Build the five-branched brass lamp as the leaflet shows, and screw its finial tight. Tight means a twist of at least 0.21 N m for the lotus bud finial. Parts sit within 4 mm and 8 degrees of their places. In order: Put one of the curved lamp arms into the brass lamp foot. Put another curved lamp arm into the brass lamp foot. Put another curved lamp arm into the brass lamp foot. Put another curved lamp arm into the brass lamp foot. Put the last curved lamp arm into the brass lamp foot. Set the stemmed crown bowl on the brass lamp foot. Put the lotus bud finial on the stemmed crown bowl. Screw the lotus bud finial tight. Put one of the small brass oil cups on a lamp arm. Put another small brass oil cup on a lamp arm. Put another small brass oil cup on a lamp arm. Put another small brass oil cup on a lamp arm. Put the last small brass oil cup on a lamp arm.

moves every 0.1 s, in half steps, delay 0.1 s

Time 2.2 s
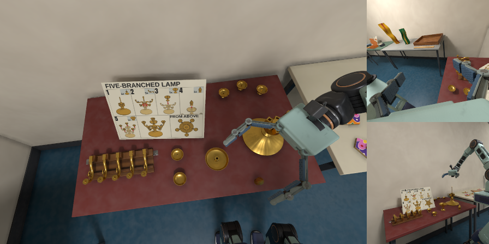C565 R528602265420533449445496584138e591523234

hold
B501502500
B503506500
B506513500
B509519500
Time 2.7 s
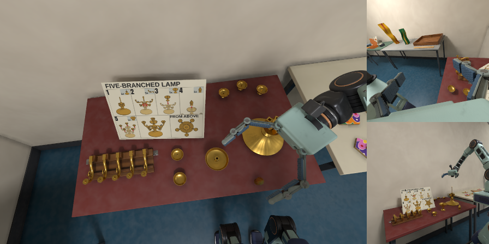C565 R527602266420533449445496584138e590523234

B511525500
B513529500
B515532500
B517534500
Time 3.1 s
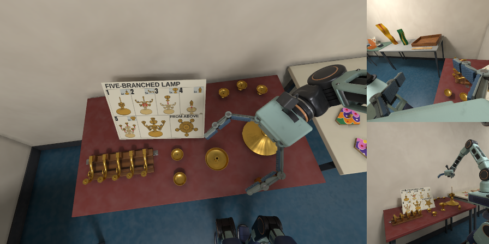C565 R514602272420533449445496584138e577523240

B517535500
B516535500
B515533500
B514530500
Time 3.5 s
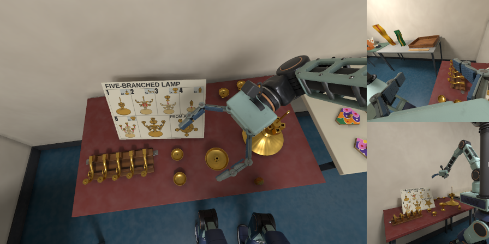C565 R500602278420533449445496584138e565523246

B512526500
B510522500
B508516500
B505509500
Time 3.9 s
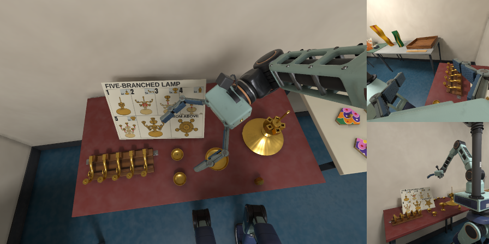C565 R489602283420533449445496583138e553523251

hold
hold
hold
hold
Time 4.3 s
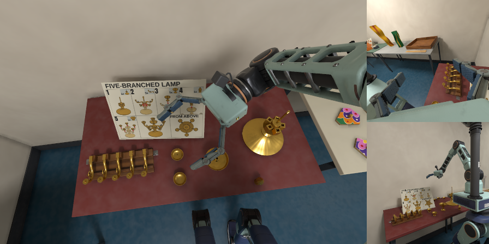C565 R488602284420533449445496583138e551523252

R498502499
R490514499504498495500
R475530499508494488500
R459546498517488474500
R447560496530484459500
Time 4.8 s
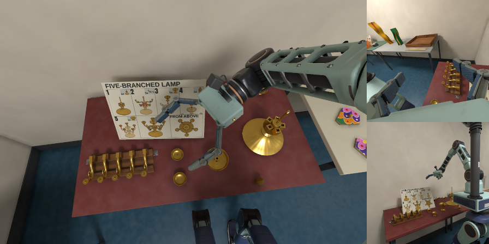C565 R486605284423537449443496582138e550523253

R444562493538480451500
R446558492543480449500
R451552495548482448500
R454548494551482449500
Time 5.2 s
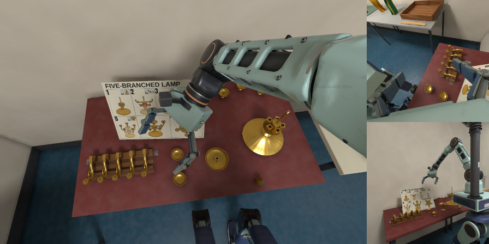C565 R474618282448571453431498573138e538520247

R456546495550480453500
R459546496549480457460
R460548500549478463460
R458552501548476467460
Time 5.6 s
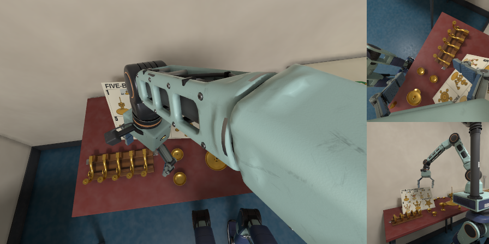C565 R464629281483596480421499561138e526518238

R453562504547470471460
R447572509548466475460
R446580511546462481460
R444586512545456485460
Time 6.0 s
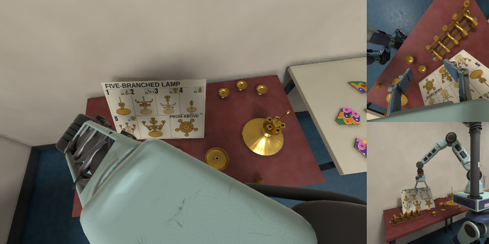C565 R454642282505599514409499542089e510521235

R441592515541454488460
R442598518540454492472
R448596519537458497500
R457588518530462499500
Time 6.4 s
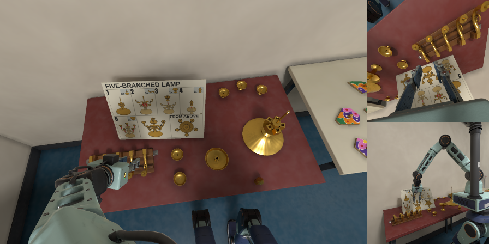C565 R440661285504589545400500510032e489532229

R470568516521474500500
R485550514513484500500
R496528511506492500500
R501516509
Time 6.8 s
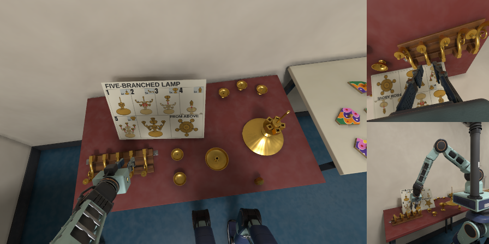C565 R432676288494581558401500489032e473545218

R501506504502500501500
hold
hold
hold
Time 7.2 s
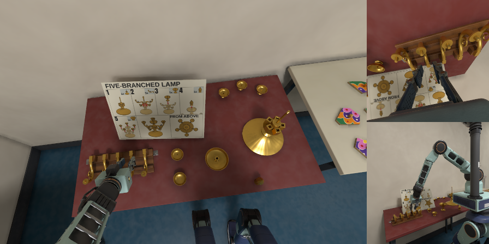C565 R432678289493580559401500488032e471548216

hold
hold
R503516505499500502500e492512504
R501532509499502502500
R500542513
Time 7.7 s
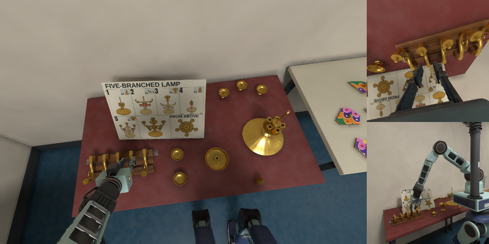C565 R432679289492580559401500488032e470548216

R500540513
R499528510
R498514506
hold
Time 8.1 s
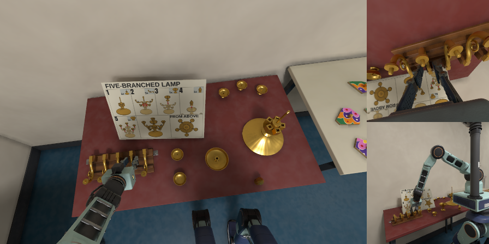C565 R432688292493580559401500489032e466556217

hold
hold
R500500500499500502468
hold
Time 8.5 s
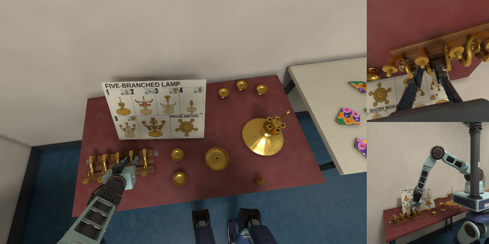C565 R432688292493580559401499489032e466556217

hold
hold
hold
hold
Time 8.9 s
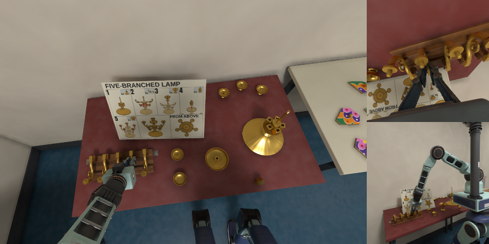C565 R432688292492580559401498489011e466556216

hold
hold
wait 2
R502488501
R502474501
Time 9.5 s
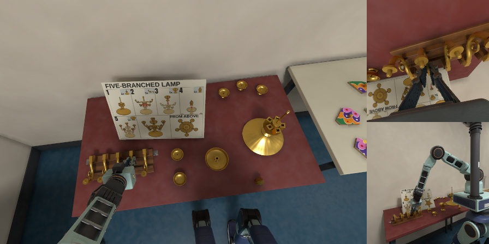C565 R432688292492580559401498489011e466556216

R502462501
R503458499
R507448504
R514436509
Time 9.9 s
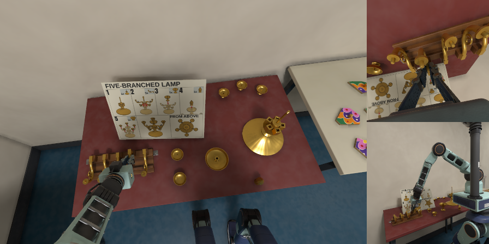C565 R433680292492580559401499489011e470550217

R538424520
R563420534
R583426544498500499500
R594436548496502499500
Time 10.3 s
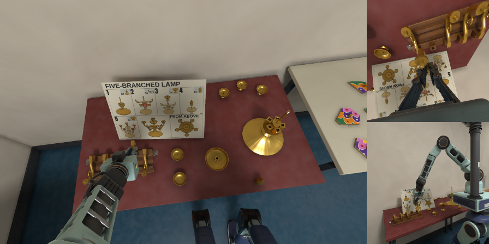C565 R443664297492580559401498488011e481537220

R600448550
R604454549499500497500
R607460548497500497500
R609464546
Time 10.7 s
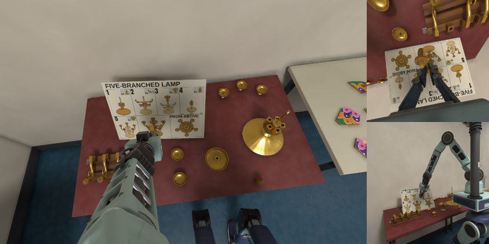C565 R464652308493581558401499488011e495526224

R614468546498502499500
R611472539498500499500
R615474534496500499500
R618478530
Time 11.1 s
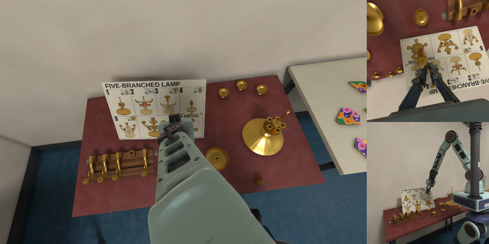C565 R489646318493583556401499488011e509520227

R614482523e565482514
R610484515499500497500
R616488505498500499500
R620492498498500499500
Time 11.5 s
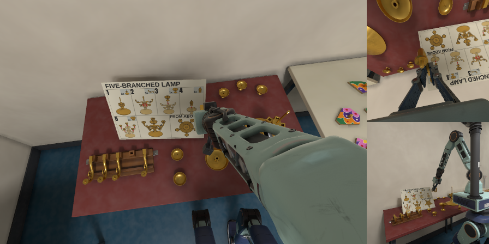C565 R514641323493583555401500488011e523515230

R623496488e536492499
R622498479e530494497
R617498467501500498500
R616502458501498498500
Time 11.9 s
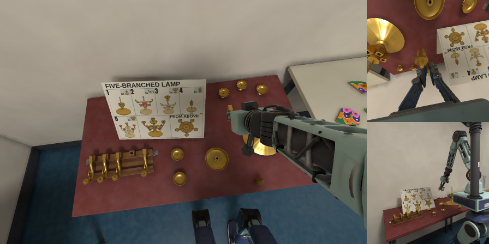C565 R540640320493584554401500488011e532513229

R613502453
R610504448503500499500
R608508443504502499500
R606512443
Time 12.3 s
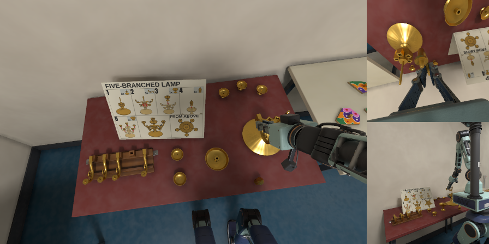C565 R565641310493582556401500487011e539512228

R600522447503502499500
R593532456504502499500
R563536480
R534536500
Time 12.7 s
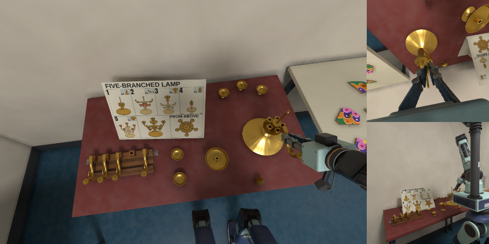C565 R586646300493580559401501488011e545516238

R512526508
R502514507500500500500
hold
hold
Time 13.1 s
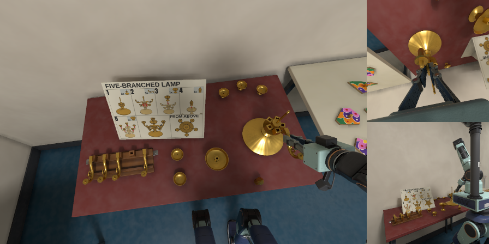C565 R589651301493580559401501488011e547521249

hold
hold
hold
R500500500
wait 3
R499506510
R500512521
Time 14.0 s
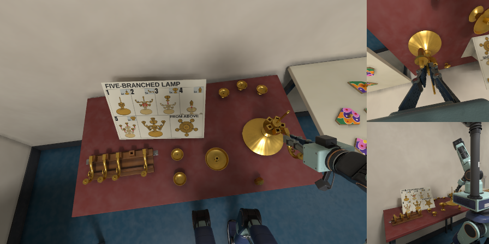C565 R589652301493580559401501488011e547521249

R501516525
R502514521502498501500
R500510513
R501508504
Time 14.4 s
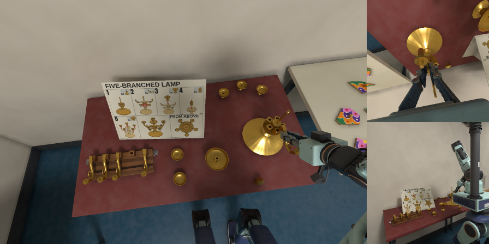C565 R589655306493580560401500487011e547525255

R500508500
R500512500
R500516500
R500518500
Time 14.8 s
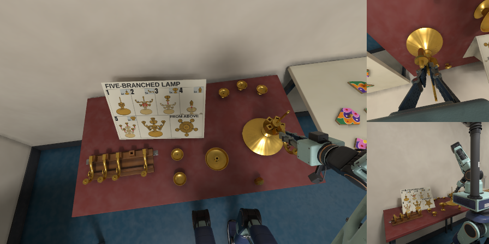C565 R589657307493580560401500487011e548527258

R501520498e497520524
R500522500e497520524
R500520500
R500512500
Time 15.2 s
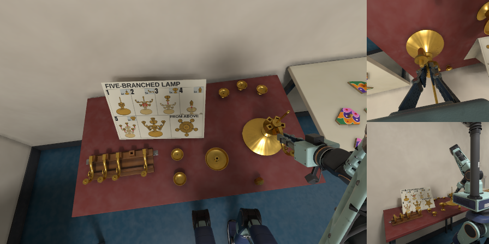C565 R589662307493580560401500487011e548531263

R500506500
hold
hold
R500500500500500500521
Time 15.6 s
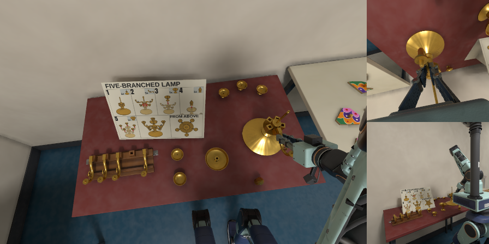C565 R589663307493580560401500487011e548532264

hold
hold
hold
hold
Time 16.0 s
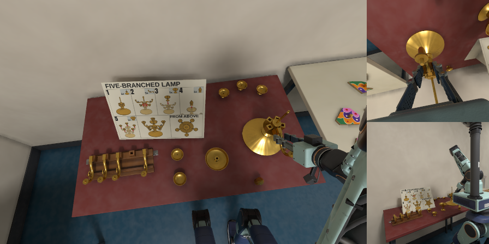C565 R589663307493580560401500487032e548532264

hold
R499492496
R500476492
R490458491498502499500
R472448496
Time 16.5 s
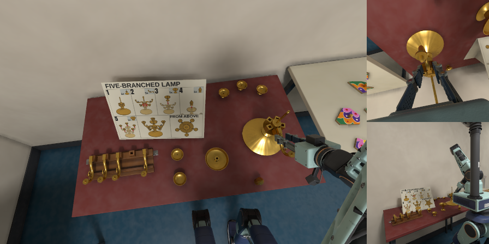C565 R589660305493580560401500488032e548530262

R443452509498504499500
R413468525496506499500
R391484535494506498500e447470442
R384494537494506500500e445484460
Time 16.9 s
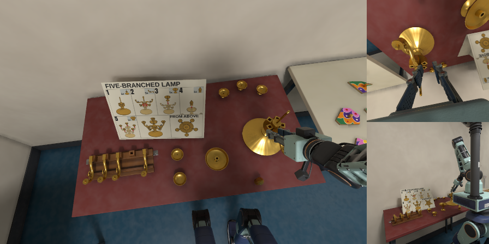C565 R574651309496581558400501491032e541519246

R384502535496504501500
R383506533496504501500
R380510528496504501500
R380510523496504501500
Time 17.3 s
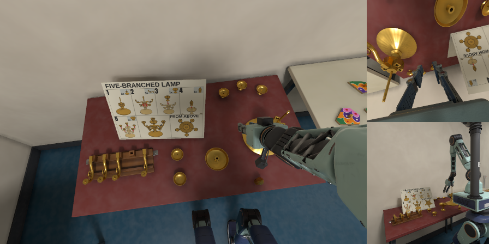C565 R548652316498584555400500495032e530517239

R380512515494502500500
R378510508494502500500
R377510499494500500500
R377510491494500500500
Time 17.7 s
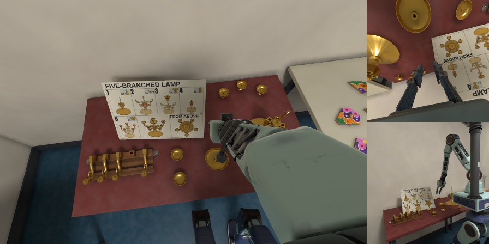C565 R521654318499586551400501498032e518519237

R380510488494500500500
R378510481491498501500
R377510477489496501500e482510503
R379508473489496501500e485512508
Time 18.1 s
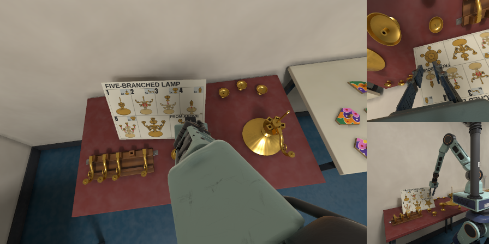C565 R495656314499589545400501497032e509522234

R382510470487496500500
R380510467485496502500
R382512468483496501500
R382512468481496500500
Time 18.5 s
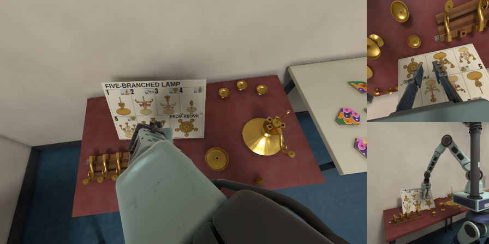C565 R469658307499593536400501495032e504525236

R380514467479496500500
R382516470479496502500
R382520470477496501500
R384526470475494501500
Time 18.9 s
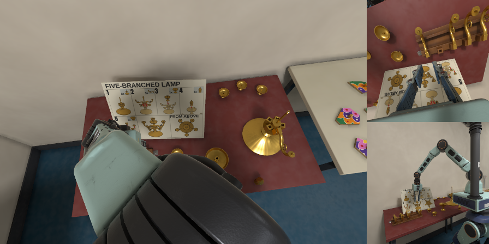C565 R443661299499598521400501492032e497533243

R393538473475496501500
R407552477477496499500
R431556485484496499500
R457554491491498501500
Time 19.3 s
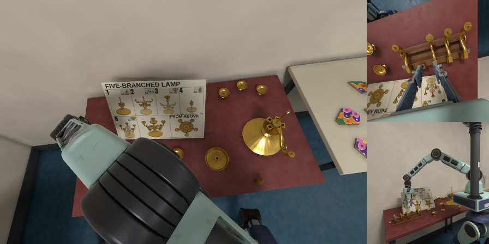C565 R422670293501600503401501489032e485550252

R482540497497500503500
R494524498
R497512501
hold
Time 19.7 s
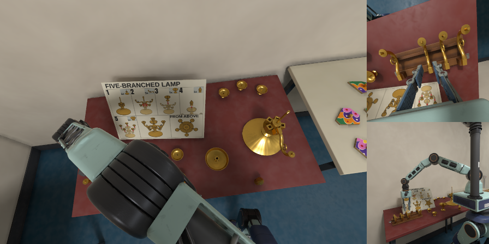C565 R418678292500600500401500488032e481560255

hold
hold
hold
hold
R501516498
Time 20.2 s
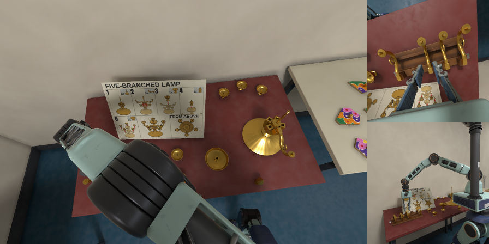C565 R418678292500600500401500488032e481560255

R499532497497500501500
R497542497
R498540499
R501528498
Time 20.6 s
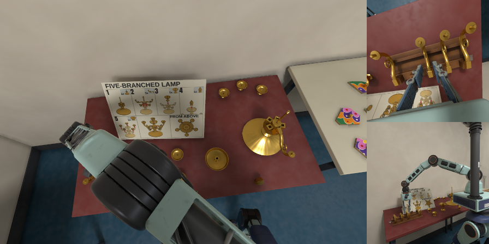C565 R417686292499600499401499488032e479565257

R500514500
hold
hold
R500500500500500500468
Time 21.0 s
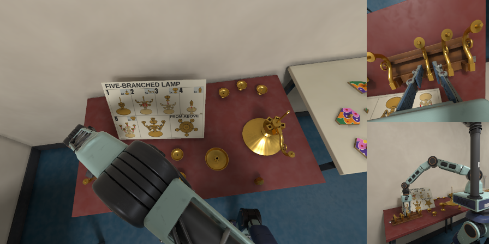C565 R417688292499600499401499488032e479566257

hold
hold
hold
hold
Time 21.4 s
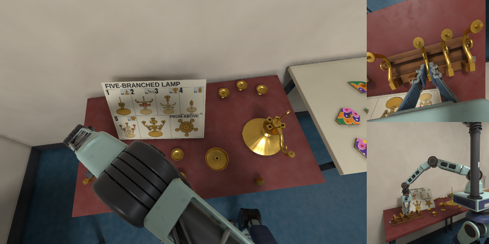C565 R417688292499600499401499488011e479566257

hold
hold
hold
R500486500
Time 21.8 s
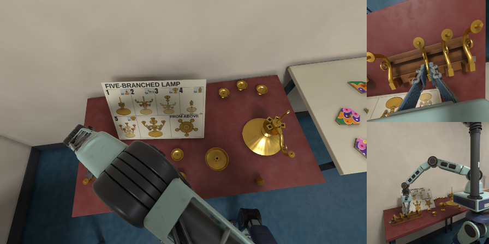C565 R417688292499600499401499488011e479566257

R500472500
R500462500
R502460501500502500500
R510446503500506500500
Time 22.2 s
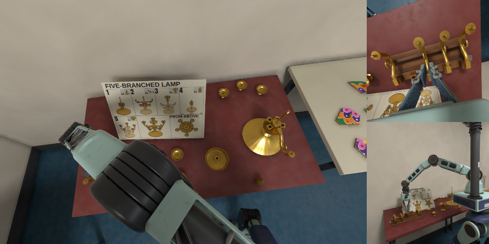C565 R417682292499600499401499488011e480563256

R525434508498512499500
R553430517498528499500
R583434524498544499500
R604444530498554499500
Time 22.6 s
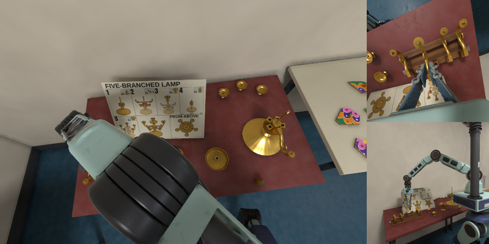C565 R425669295499600499400499504011e486552254

R615454536498558499500
R618464539499560497500
R616468538497558497500
R617470541499556497500
